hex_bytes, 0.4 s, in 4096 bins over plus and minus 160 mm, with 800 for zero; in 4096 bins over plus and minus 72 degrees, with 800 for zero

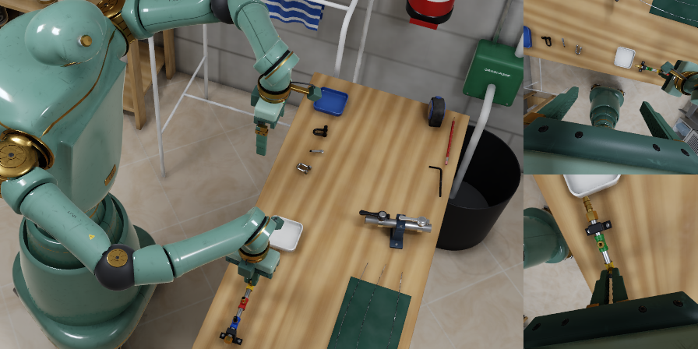R 47 1593 896, 1 100 0, 91 -1 -41, 8. L 78 1334 1123, 0 100 0, -34 0 -94, 110. Camera 1656, 4 80 60, 100 -4 0

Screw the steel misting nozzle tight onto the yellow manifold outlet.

7FF7FE8047FA7FCD0CFFF800800800800800800000
